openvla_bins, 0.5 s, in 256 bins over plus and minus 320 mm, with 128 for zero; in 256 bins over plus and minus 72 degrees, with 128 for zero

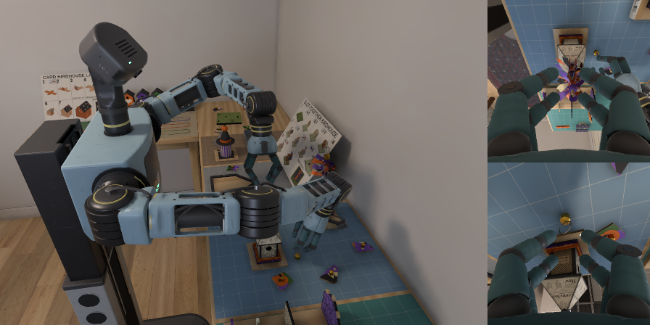R 174 241 958, -33 79 52, -13 51 -85, 29, tips 18 -22 131, 19 22 131, -19 22 131, -19 -22 131. L 56 48 927, 4 95 31, 99 -7 9, 24, tips 18 20 131, 19 -20 131, -19 -20 131, -19 20 131. Base. Camera 1636, -1 -86 -52

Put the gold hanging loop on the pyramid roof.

128 128 128 128 129 128 65 128 128 128 128 128 128 128 128 128 128 128 128 119 106 166 146 125 129 55 128 128 128 128 128 128 128 128 128 128 128 128 128 128 128
